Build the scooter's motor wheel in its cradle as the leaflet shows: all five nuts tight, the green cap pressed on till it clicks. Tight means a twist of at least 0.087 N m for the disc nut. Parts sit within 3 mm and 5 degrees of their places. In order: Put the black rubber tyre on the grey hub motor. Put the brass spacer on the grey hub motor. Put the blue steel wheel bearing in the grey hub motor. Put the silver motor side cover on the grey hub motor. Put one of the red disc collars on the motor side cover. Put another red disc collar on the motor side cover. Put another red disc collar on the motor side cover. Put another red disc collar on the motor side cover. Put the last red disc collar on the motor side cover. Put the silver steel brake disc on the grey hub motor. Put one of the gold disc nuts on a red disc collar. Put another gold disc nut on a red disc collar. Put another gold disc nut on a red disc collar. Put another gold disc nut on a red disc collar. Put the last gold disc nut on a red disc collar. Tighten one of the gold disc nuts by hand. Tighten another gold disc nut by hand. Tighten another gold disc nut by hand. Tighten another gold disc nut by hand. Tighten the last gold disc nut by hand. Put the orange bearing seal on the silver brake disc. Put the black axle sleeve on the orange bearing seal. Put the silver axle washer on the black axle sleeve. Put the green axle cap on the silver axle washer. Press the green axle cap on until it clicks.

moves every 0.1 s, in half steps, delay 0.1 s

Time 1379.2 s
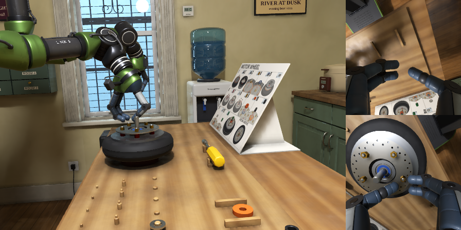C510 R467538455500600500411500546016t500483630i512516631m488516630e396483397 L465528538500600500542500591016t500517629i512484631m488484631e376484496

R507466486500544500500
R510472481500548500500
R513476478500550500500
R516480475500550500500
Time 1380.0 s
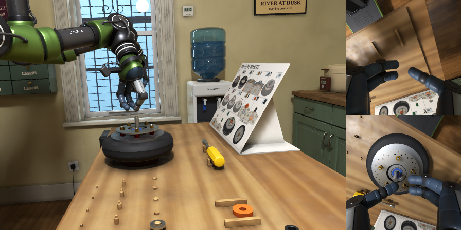C510 R472531448500600500448500585016t500483630i512516631m488516630e402482402 L465528538500600500542500591016t500517629i512484631m488484631e376484496

R517494471503550497500
R517496471507548494500
R515496471512546489500
R515498471515544486500
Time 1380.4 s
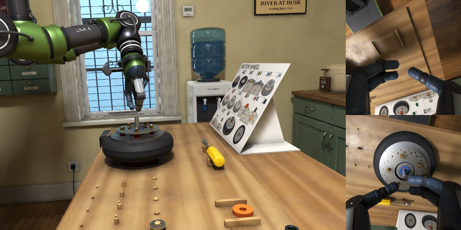C510 R475531444503600503473498596016t500483630i512516631m488516630e404481402 L465528538500600500542500591016t500517629i512484631m488484631e376484496

R513498470518542483500
R513498472520542482500
R513500470520542482500
R513500472519544485500
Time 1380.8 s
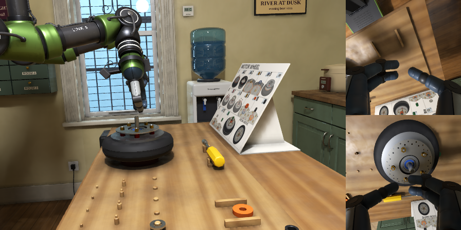C510 R478530440515598512496489599016t500483630i512516631m488516630e401482397 L465528538500600500542500591016t500517629i512484631m488484631e376484496

R515502471519544487500
R515502471519546487500
R515502471520546489500
R515502471518546491500
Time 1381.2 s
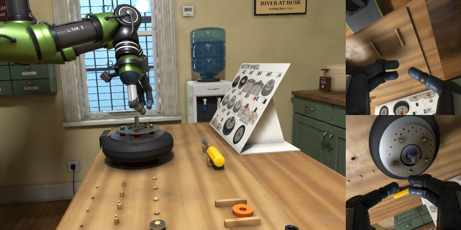C510 R481531435525595517520478595016t500483630i512516631m488516630e399483394 L465528538500600500542500591016t500517629i512484631m488484631e376484496

R517502469519546493500
R517502469519546493500
R517504469519546493500
R517504471517546496500
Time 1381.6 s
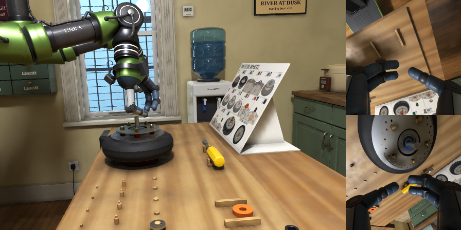C510 R484531431534592519542467584016t500483630i512516631m488516630e398483392 L465528538500600500542500591016t500517629i512484631m488484631e376484496

R517504471518546498500
R517504471518546498500
R517504471518546499500
R517504469516548500500
